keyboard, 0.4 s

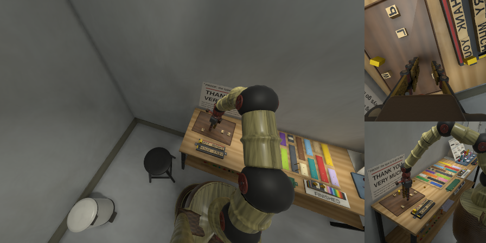R 247 883 509, -1 100 0, -66 0 -75, 33. Base. Camera 959, 0 84 54, 100 0 0

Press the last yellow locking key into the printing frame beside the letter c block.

> d72 w79 e17
